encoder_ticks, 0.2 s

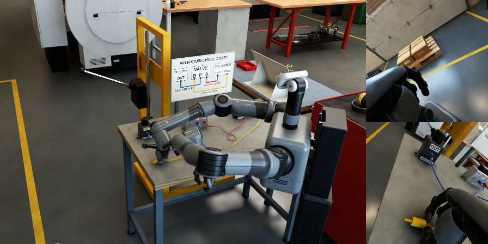R joints 94 18 -97 48 -102 91 -58, 646 -29 3, 3 3 -100, 30 -95 -2, 0, tips 17 34 107, 25 55 108, 6 44 70, -13 40 62. L joints 99 73 -101 116 -63 103 27, 352 200 99, 3 1 -100, 87 -49 2, 13, tips 17 -26 108, 26 -67 109, 6 -43 75, -13 -40 67. Torso joints 597. Base. Camera 57 1385 1070, 28 -83 -48, -94 -33 3
3118,2250,941,2590,885,3085,1389,0,17,34,107,25,55,108,6,44,70,-13,40,62,3176,2882,895,3364,1334,3214,2356,13,17,-26,108,26,-67,109,6,-43,75,-13,-40,67,597,0,0,2048

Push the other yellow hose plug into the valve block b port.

3142,2261,952,2589,903,3125,1402,0,18,36,106,25,53,108,6,44,67,-13,41,60,3176,2882,895,3364,1334,3214,2356,13,17,-26,108,26,-67,109,6,-44,74,-13,-41,66,597,0,0,2048
